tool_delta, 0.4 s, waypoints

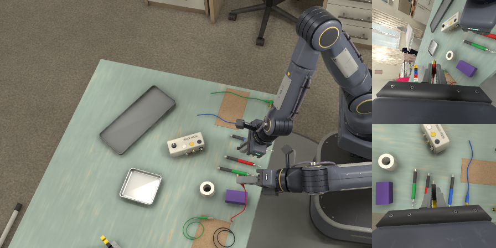R 35 1468 744, -44 89 13, 14 -8 99, 10. L 21 1361 581, -88 43 22, 47 86 18, 10. Camera 2313, -9 86 50, 99 11 0

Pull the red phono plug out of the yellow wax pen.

R479511539497503523490 L500500500500500500490
